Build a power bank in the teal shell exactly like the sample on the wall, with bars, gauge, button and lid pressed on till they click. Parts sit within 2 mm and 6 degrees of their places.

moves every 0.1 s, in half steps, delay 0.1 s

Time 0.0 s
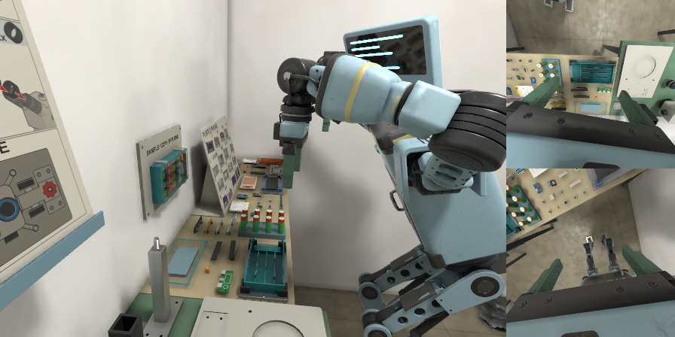C518 R566540497500600500529500596110e588513565 L523554400500600500472500404110e584517356

hold
R500496500 L500496500
R502484499e493500495 L500484500e507478502
R502468499e489492493 L502468499e511456504
R503456500501500502500e494478492 L503454500501500502500e513444503
R503448500e498468491 L503448500e512440505
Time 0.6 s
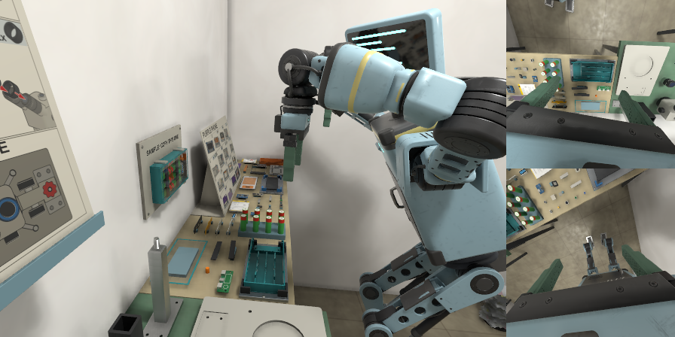C518 R566535497500600500529500596110e587512564 L523549400500600501472500404110e585512356

R502446499e502464490 L502446499e511440507
R502450499498500501500e504464492 L500450500498500501500e511442507
R502456499e506464495 L500454500500500503500e509446505
R500462500501500502500e506464495 L502460499e510450502
R502458499e508464494 L502458499e508446504
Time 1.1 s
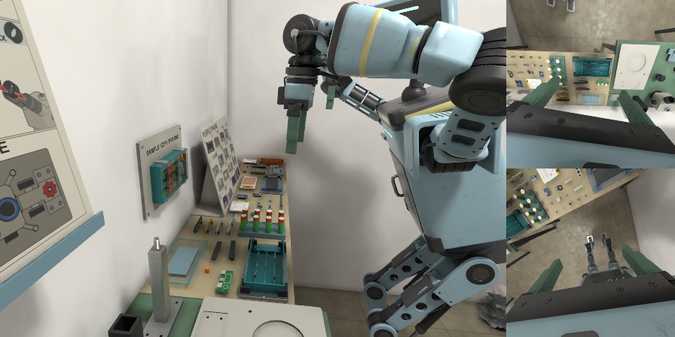C518 R567521497498600500529501596110e588502562 L524534400498600501472500404110e588496358

R502454499e511460494 L500454500e509440508
R500460500e513462494 L501458502e511442507
R501464502e513466494 L503462500e511446507
R500464500e515468493 L500464500e509448508
R497466500e518470493 L497468500e506450511
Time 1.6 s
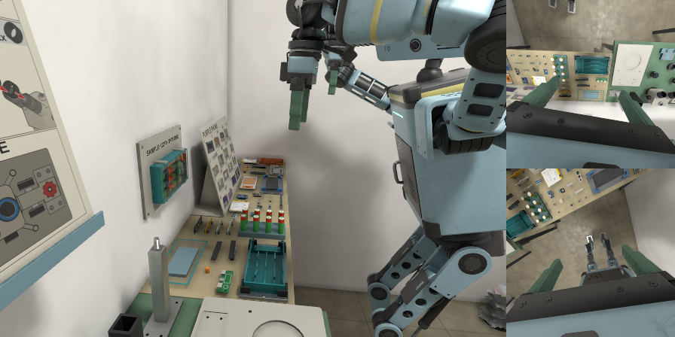C518 R567509497498600500529500596110e591492560 L524522400498600501472500404110e591480360

R496478501499500498500e519472495 L496478501500500497500e503452513
R494494502499500496500e516484497 L494494502e497466513
R493506504 L494506502499500498500
L497508500499500498500
hold
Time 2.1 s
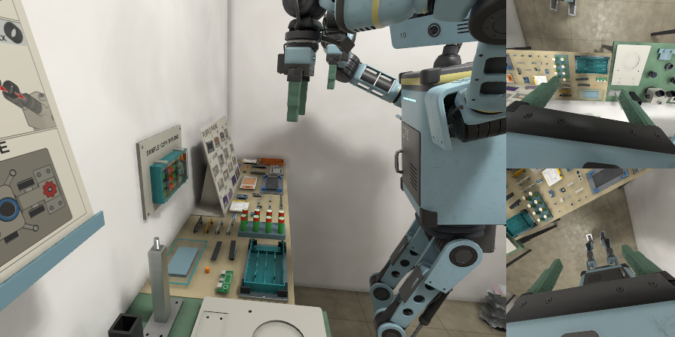C518 R566507497500600500529500596110e595486559 L523520400500600500472500404110e591470363

hold
hold
hold
L499500496
L501502486500498500500
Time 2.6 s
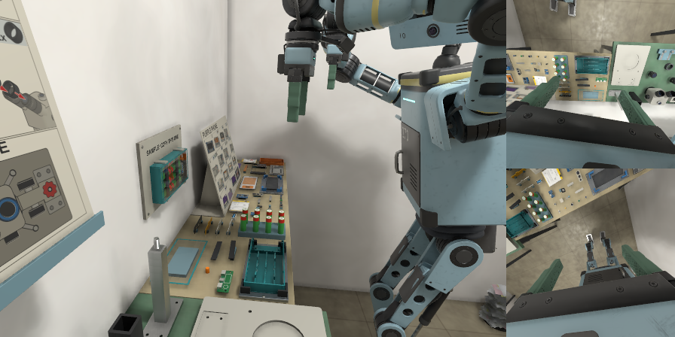C518 R566506497500600500529500596110e595487559 L523520400500600500472500404110e591471363

L505504475500496500500
L509506467501494502500
L509512461501494502500e521512475
L510516453500494500500e524512475
L514522447502492499500e524520470
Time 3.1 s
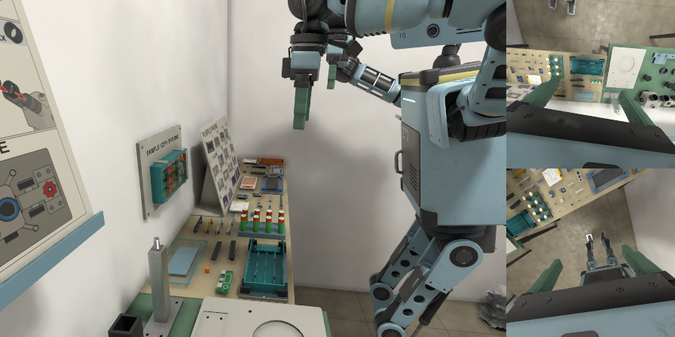C518 R566506497500600500529500596110e595486559 L525523390500600501477501403110e595474357

L520530445503492497500e528528464
L521534444504492499500e529532463
L524544447503494497500e526540463
L523552453505496496500e526548463
L525560461506496495500e523554465
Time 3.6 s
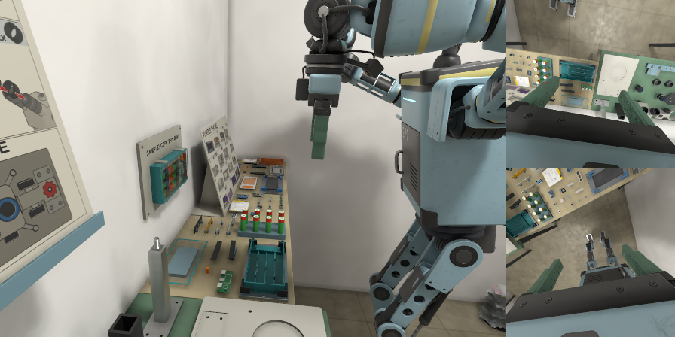C518 R566506497500600500529500596110e595486559 L531532376501600504483504402110e602482348

L526570471508498494500e519562466
L524572482509502495500
L524578498509506495500e511568475
L520584515509510492500e499574483
L515580531509514492500e490576490
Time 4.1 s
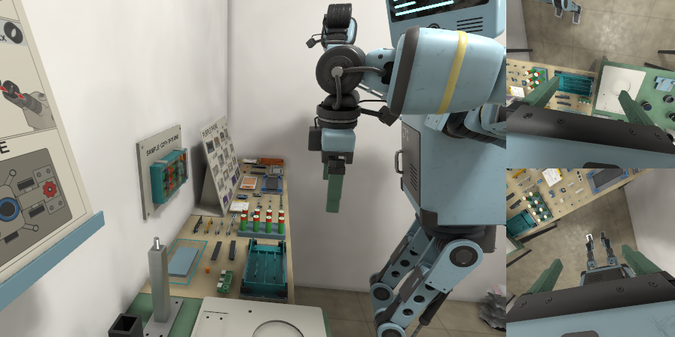C518 R566506497500600500529500596110e595486559 L538553371507599513482514403110e607499340

L513576547509518495500e482574497
L511574561510522497500e475574505
L509566573509524498500e469576513
L505562584507528499500e457568520
L501550592506532501500e453556525
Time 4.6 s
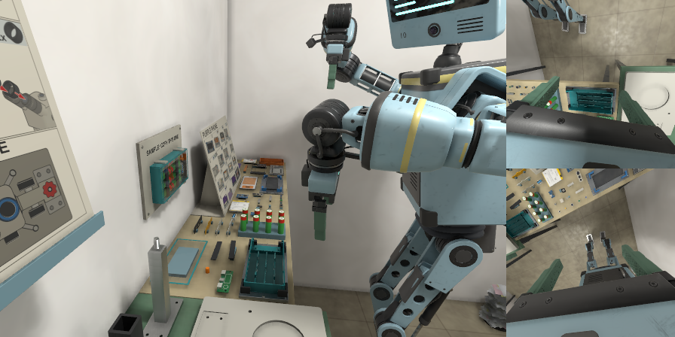C518 R566507497500600500529500596110e595487559 L541575389515597519462524411110e599524340

L502538600505534503500e449548532
L506534601504536505500e445540537
L505524597501536507500e445532540
L505514594499536508500e446524544
Re499506498 L508510589498536510500e447516546
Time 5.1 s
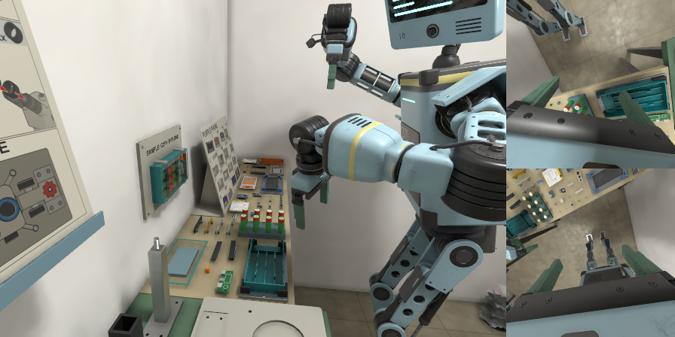C518 R566506497500600500529500596110e595486559 L541584417517597515433523430110e584535351

L508504582496534511500e449506545
L508502576496532511500e452500545
L506498567496530511500e456494544
L509496558495528512500e461490540
L509496549495526512500e465490536
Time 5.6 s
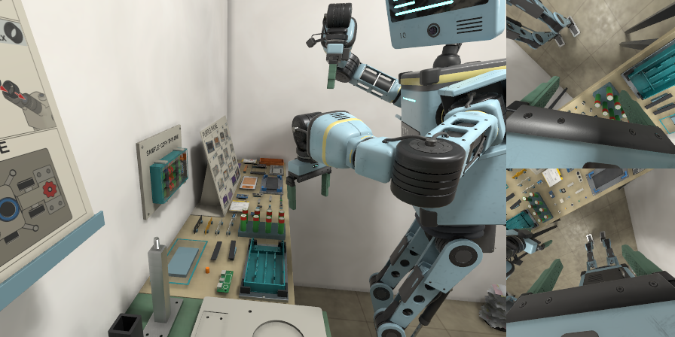C518 R566506497500600500529500596110e595486559 L543584435510599508414513450110e573535361

L507494543496524511500e471486534
L505494535495520509500e476484530
L506496529494516508500e479488525
L505496522495512507500e484490521
L503496516498510504500e490490513
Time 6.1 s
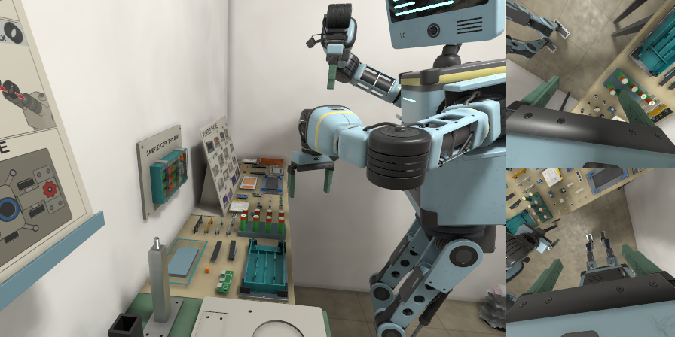C518 R566506497500600500529500596110e595487559 L545583446502600501405502468110e565531370

L502498509500506503500e494494508
L501500502498502501500
hold
hold
hold
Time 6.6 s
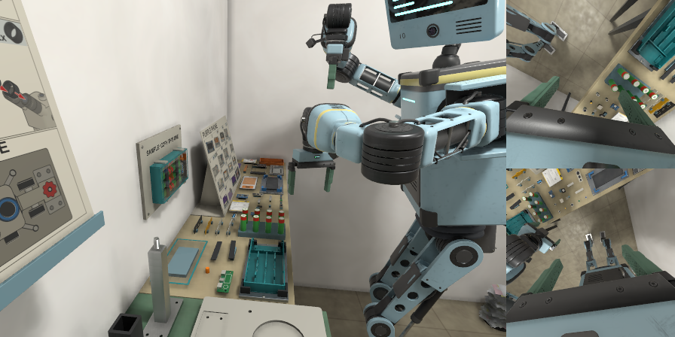C518 R566506497500600500529500596110e595487559 L545582447500600500404500472110e563530373

hold
B503501502
B513503506
B527507512
B541511518
B550514522
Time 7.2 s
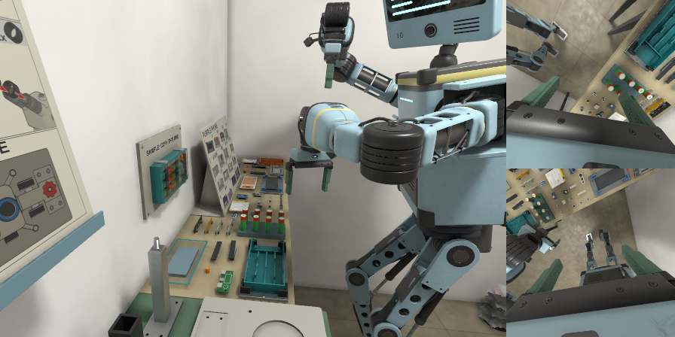C518 R562505496499600500527500596110e587487558 L541582445500600500405499470110e559530371

B555515525
B556515526
L503498500 B554515524
B547513521
B537510517
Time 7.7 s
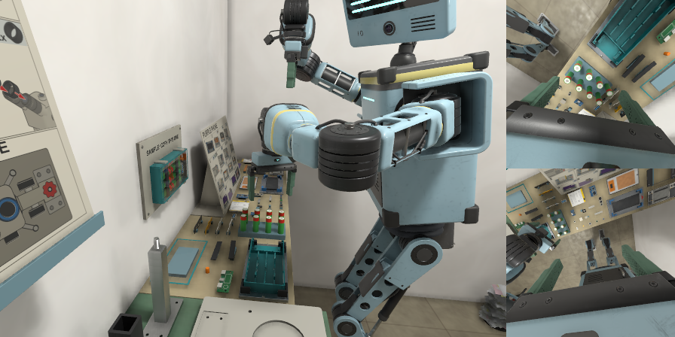C518 R528506487500600500518500598110e549487551 L512582435500600500408500461110e539530363

B524506511
B510503505
hold
hold
hold
